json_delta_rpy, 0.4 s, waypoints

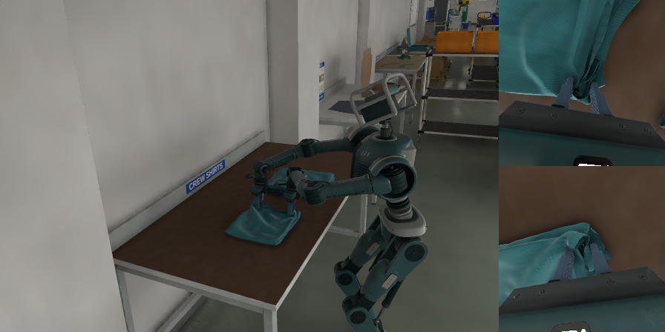R 583 -221 839, 8 -3 -100, -44 -90 -1, 32. L 423 -136 840, 8 -3 -100, -43 -90 -1, 32. Base. Camera 546 1745 1829, 4 -93 -37, -100 -2 -5

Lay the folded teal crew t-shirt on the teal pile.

{"right": {"position": {"x": -4.9, "y": -40.7, "z": -0.9}}, "left": {"position": {"x": -26.3, "y": -31.1, "z": -0.8}}, "base": {"forward": 0.1, "left": -0.1, "turn_left": 0.0}}
